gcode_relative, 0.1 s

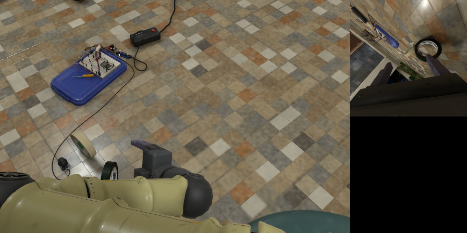R 499 -5 164, 82 7 -57, -53 49 -69, 90. Camera 152 145 841, 47 -37 -80, -62 -79 0

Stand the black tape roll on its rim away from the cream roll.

M2
